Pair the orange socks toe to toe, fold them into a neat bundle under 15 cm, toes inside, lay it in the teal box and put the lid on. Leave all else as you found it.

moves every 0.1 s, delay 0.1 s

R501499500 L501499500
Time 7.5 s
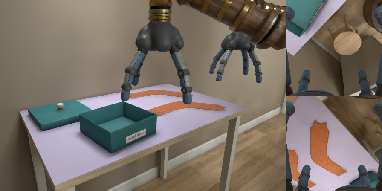C518 R604544480500600500421500438195t500390679i609500679m500609679r391500679e705479503 L514537396500600500579500562195t500610679i610500679m500390679r390500679e609501368

Ri503500499r497500499
Ri513500494r487500494
Ri523500489r477500489
Ri526500486r474500486
Ri522500486r478500486
Ri515500488r485500488
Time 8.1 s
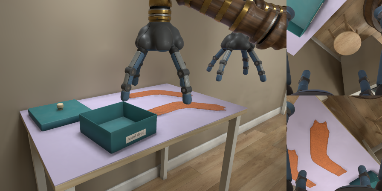C518 R603543480500600500421500438195t500390679i630500669m500609679r370500669e705479503 L514537396500600500579500562195t500610679i610500679m500390679r390500679e608501368

Ri509500492r491500492
hold
Rt500501500 Li499500500m500501500r501500500
R502501501500499500500t500506500m500494500 L503500505500501500500t500494500i494500500m500506500r506500500
R503502502500497500500t500511500m500489500 L506502514500504500500t500488500i488500500m500512500r512500500
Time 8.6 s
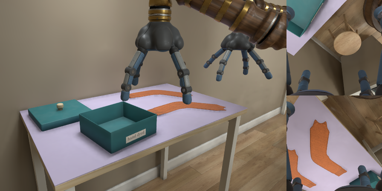C518 R603543480500600500421500438195t500391679i645500658m500609679r355500658e705479503 L514537396500600500579500562195t500610679i610500679m500390679r390500679e608501368

R503504505500495500500t500511500m500489500 L509505525500506500500t500489500i488500500m500512500r512500500
R503505507500494501500t500509500m500489500 L511507534500508500500t500491500i489500500m500511500r511500500
R504506508500493501500t500506500m500489500 L513509539500510501500t500494500i489500500m500511500r511500500
R504506508500492500500t500505500m500489500 L514509542500511501500t500495500i489500500m500511500r511500500
R504506508500492500500t500505500m500489500 L514509542501510500500t500494500i489500500m500511500r511500500
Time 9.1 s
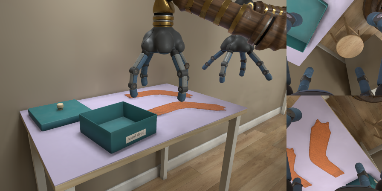C518 R604546483500600500428500431168t500405679i646500657m500593679r354500657e706478506 L518541411500600499586500551168t500595679i593500679m500407679r407500679e609501370

R504507509500492500500t500507500m500489500 L513509542501510500500t500493500i489500500m500511500r511500500
R504507508500492500500t500508500m500489500 L513509542501511500500t500492500i489500500m500511500r511500500
R504506508500492500500t500508500m500489500 L514510542501511500500t500492500i489500500m500511500r511500500
R504506509500492500500t500508500m500489500 L514509543501511500500t500491500i488500500m500512500r512500500
R503507509500492500500t500508500m500489500 L514509542501511500500t500491500i488500500m500512500r512500500
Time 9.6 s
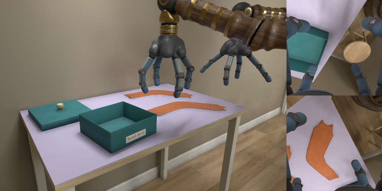C518 R606550488500600500440500420141t500416679i646500657m500577679r354500657e708475509 L525547435500600499594500533140t500584679i576500679m500424679r424500679e607500374

R503507508500492500500t500508500m500488500 L514509542501510500500t500491500i488500500m500512500r512500500
R504506508500492501500t500508500m500488500 L513509543501510500500t500491500i488500500m500512500r512500500
R504506508500493501500t500508500m500488500 L513509542501511500500t500490500i488500500m500512500r512500500
R504507508500493500500t500510500m500487500 L513509542501511501500t500488500i488500500m500512500r512500500
R503507508500492500500t500511500m500487500 L514509542501510501500t500488500i487500500m500513500r513500500
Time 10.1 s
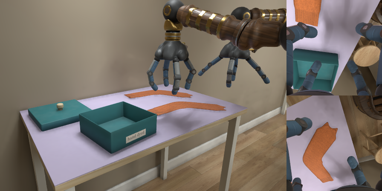C518 R608555493500600500454500411109t500430679i646500657m500558679r354500657e710472513 L533553461500600499599500511105t500568679i557500679m500443679r444500679e600497385

R503506508500492500500t500512500m500487500 L514509542501510500500t500488500i487500500m500513500r513500500
R503506508500493500500t500512500m500487500 L512508539501510500500t500487500i487500500m500513500r513500500
R503506507500493500500t500513500m500488500 L511507534501509500500t500487500i487500500m500513500r513500500
R503504504500494500500t500513499m500494499 L508505527501507500500t500487500i487500500m500513500r512500500
R502502502500496501500t500513499m500495499 L506504519501505500500t500487499i494500499m500506499r506500499
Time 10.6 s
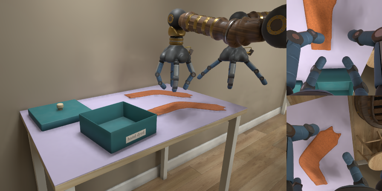C518 R609558497500600500466500406074t500447679i646500657m500541679r354500657e710470515 L539558481500600499600500494070t500550679i540500679m500460679r460500679e596494394

R501501501t500513500 L504502511501503500500t500487499i495500499m500505499r505500499
Rt500502499i500500501m500494498r500500501 Lt500497499i495500498m500505498r505500498
Rt500507497i496500503m500484494r504500503 Lt500493497i484500494m500516494r516500494
Rt500503500i500500501m500500501r500500501 Lt500497500i499500500m500501500r501500500
Rt500508498i498500502m500495498r502500502 Lt500498501i503500502m500497502r497500502
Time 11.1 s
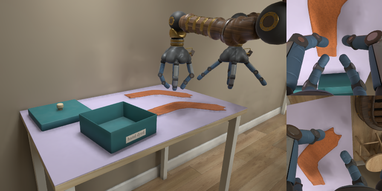C518 R609559498499600499469499405051t500460678i645500658m500531677r355500658e711470516 L540559487500600500599500489044t500536678i527500677m500473677r472500677e594492397

R501499500t500513495i495500504m500487493r505500504 Lt500499502
Rt500498501i501500499m500505501r499500499 L501499499t500498499i498500499m500502499r502500499
Rt500495503m500510504 L501498498t500491496i486500493m500514493r514500493
Lt500499500i502500500m500498500r499500500
Lt500501502
